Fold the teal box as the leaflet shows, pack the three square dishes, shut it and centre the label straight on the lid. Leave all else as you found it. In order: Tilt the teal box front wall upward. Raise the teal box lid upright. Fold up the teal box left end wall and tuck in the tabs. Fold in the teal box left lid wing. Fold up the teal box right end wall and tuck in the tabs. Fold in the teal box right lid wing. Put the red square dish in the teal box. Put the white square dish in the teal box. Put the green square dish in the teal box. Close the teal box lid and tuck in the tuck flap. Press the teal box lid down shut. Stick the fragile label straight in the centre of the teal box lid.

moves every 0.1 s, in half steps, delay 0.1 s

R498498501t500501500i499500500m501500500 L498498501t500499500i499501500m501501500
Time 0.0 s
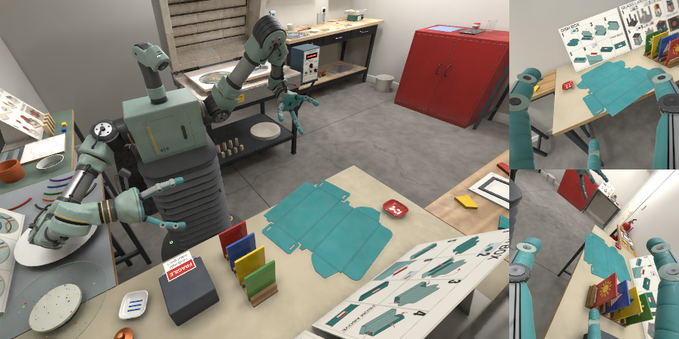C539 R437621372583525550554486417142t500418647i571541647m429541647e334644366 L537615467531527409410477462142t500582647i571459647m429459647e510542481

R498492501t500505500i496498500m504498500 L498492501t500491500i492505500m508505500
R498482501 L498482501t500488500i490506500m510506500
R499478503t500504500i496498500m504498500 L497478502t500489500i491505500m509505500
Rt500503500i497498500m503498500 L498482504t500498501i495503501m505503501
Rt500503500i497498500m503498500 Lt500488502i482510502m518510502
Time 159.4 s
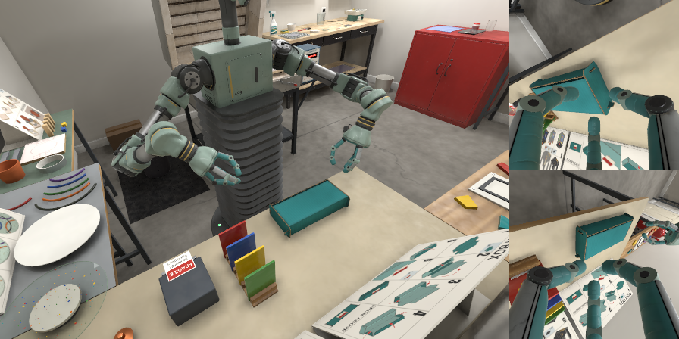C539 R479626396574567501567426501025t500479646i518510646m482510646e380623425 L574643430460587472570549552047t500532646i528485646m473484646e602606512

B482500573
B483500567
B485501557
B489501543
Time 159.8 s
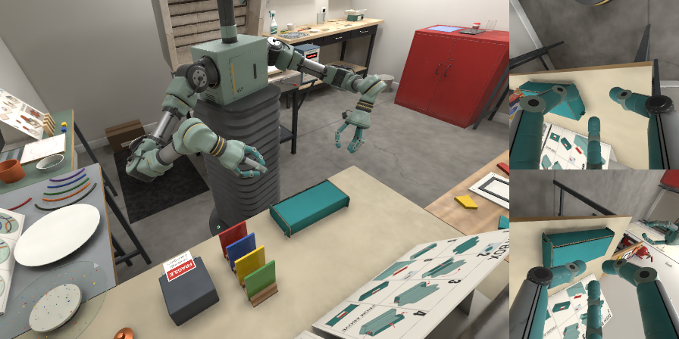C539 R499626406573567516566426514025t500479646i518510646m482510646e397623415 L585643458466587465559549565047t500532646i528485646m473484646e597606544

B494500526
hold
hold
hold
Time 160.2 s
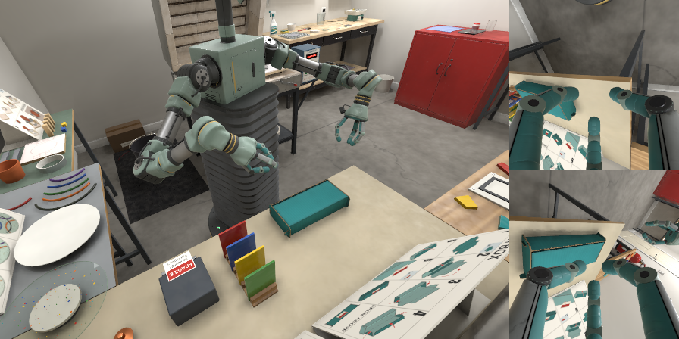C539 R505626410571567520565426518025t500479646i518510646m482510646e405623411 L588643467469587462554549568047t500532646i528485646m473484646e593607557

hold
hold
hold
hold
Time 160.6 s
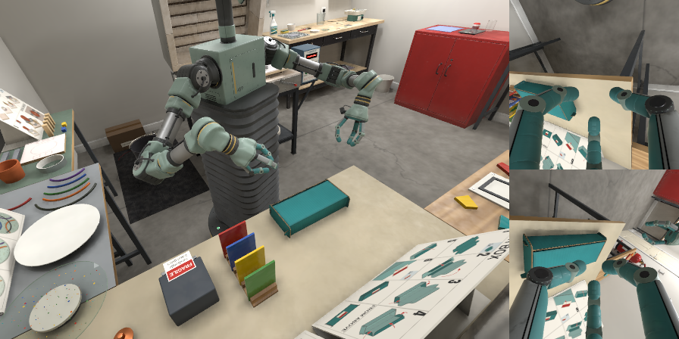C539 R505626410572567520564426518025t500479646i518510646m482510646e404623411 L588644466469587463554549568047t500532646i528485646m473484646e593606556

hold
hold
hold
hold
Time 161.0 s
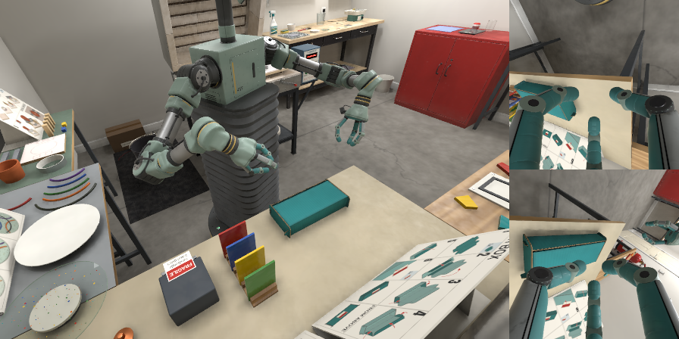C539 R505626410572567520565426518025t500479646i518510646m482510646e404623411 L588644466469587463554549568047t500532646i528485646m473484646e593606556

hold
R492458491485496506500t500502499i498499499m502499499 L499484538492486502500
R485420479471492514500t500505498i494497497m506497497 L498472573487474505500
R480386465459490521500t500501500i498499500m502499500e515362418 L501460606479462508500
R477376465456488523500t500503499i496498499m504498499e525358423 L499454618477458509500
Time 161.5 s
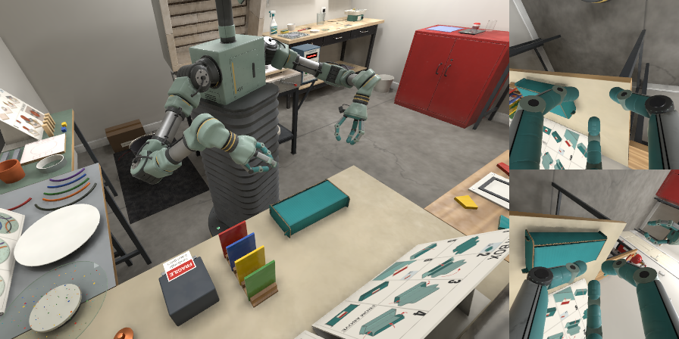C539 R505622408570570518566428523021t500481646i516509645m484509645e405618408 L588642470470586459551551570047t500532646i528484646m473484646e593607562

R475378461454488524500t500498501i503502502m497502502e535368436 L499452621476456510500
R473382458453488523500t500498501 L498452619477456509500
R473388453453488523500 L497454618477456509500
R473394453453488523500 L497454618477458509500
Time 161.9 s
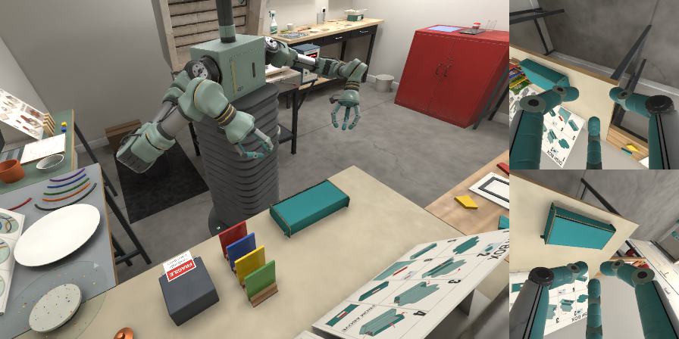C539 R501604402559580504572445543021t500481646i516509646m484509646e408596397 L588635487478579443531562572047t500532646i528484646m473484646e590606588

R473402453453488523500 L495454619476458510500
R474408455451488524500 L496456613477460509500
R471414454451488524500 L497466583482470506500
R471422454451488524500 L497478546
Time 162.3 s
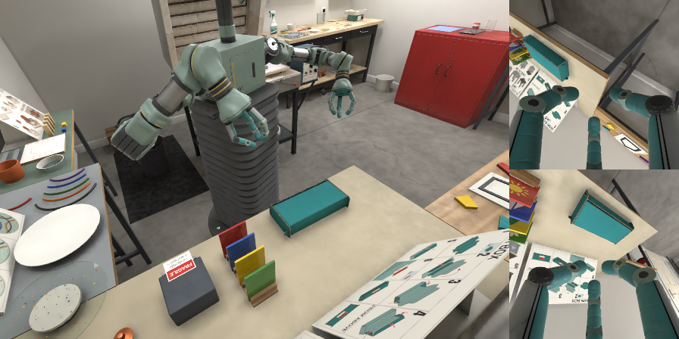C539 R497589394549586487574467559023t500480646i517510647m483510646e413582392 L589628505489570429512571569047t500532646i528484646m473484646e580595615

R468430454453488523500e511434496 Le489478520
R468440454453488523500e498440501
R466448453453488523500e485442506
R461456456453488523500e476452510
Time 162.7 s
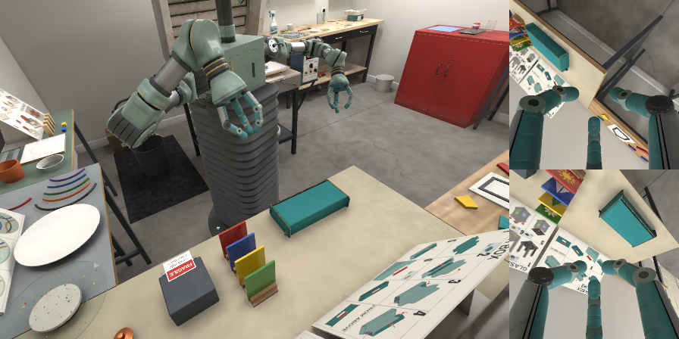C539 R493579388541586470573489568023t500480646i517510647m483510646e416571391 L588626510494567426506574567047t500532646i528484646m473484646e576587623

R457464458451488524500e472462512
R455472459452488525500e475484508
R455482459452488525500
R453492458454488524500
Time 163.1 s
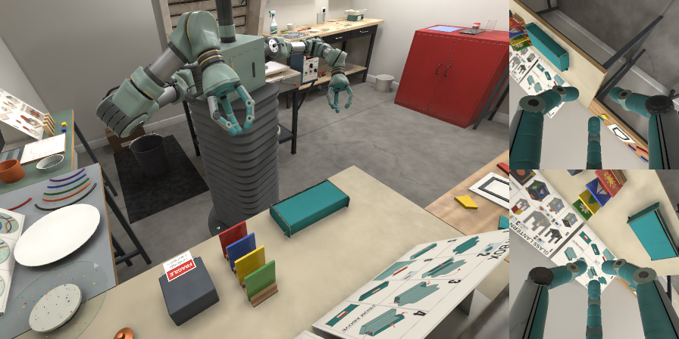C539 R487573380533581451568516572023t500480646i517510647m483510646e411565393 L588626510494567426506574566047t500532646i528484646m473484646e576587623

R449502456455486522500
R442514455456482523500
R432526454457478522500
R425538454458476524500
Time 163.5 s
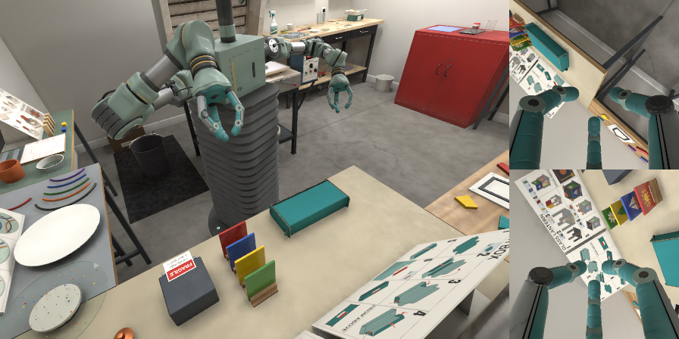C539 R479572371528569433557544569023t500480646i517510647m483510646e405568395 L589626510494567426506574567047t500532646i528484646m473484646e576587623

R421550456460476523500
R423558459460476523500
R424570461459474521500
R421586463459472521500 L499498503
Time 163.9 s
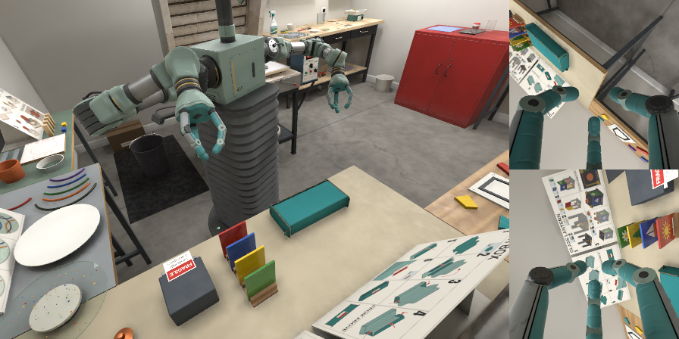C539 R467579364528557423543564564023t500480646i517510647m483510646e385569406 L588626510494567426506574567047t500532646i528484646m473484646e576587623

R417602465460472523500
R413614470462472522500
R415624473466474522500e446494571
R416630475468476521500e458518552
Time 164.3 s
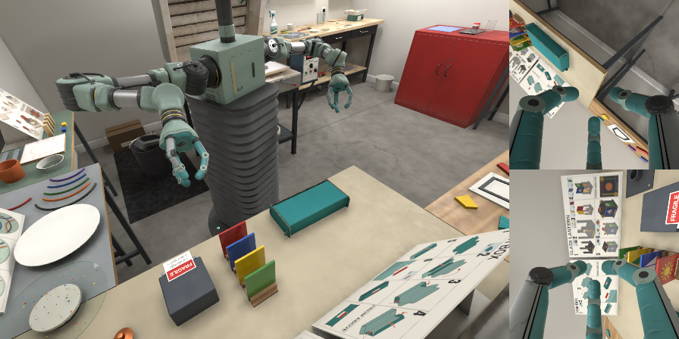C539 R456593357533543416527581552024t500480646i517510647m483510646e368559423 L588626511494567426506574566047t500532646i528484646m473484646e576587623

R420634477470478520500
R422638481469478518500
R425640483471478517500
R429642486472480519500
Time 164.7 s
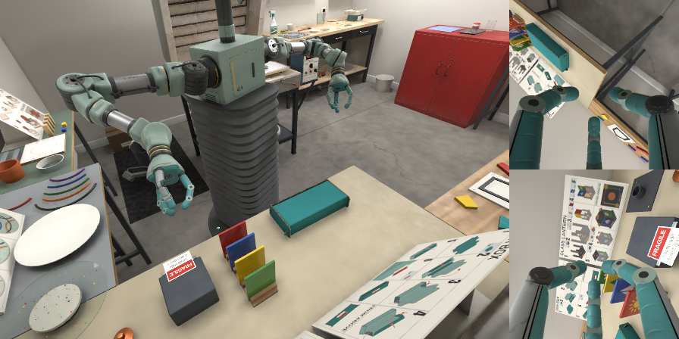C539 R443613352539533414512591540024t500480646i517510647m483510646e363563430 L588626510494567426506574567047t500532646i528484646m473484646e576587623

R432644486473480518500
R435644487473482518500
R437646488475482517500e556544426
R438644490477482516500e592538391
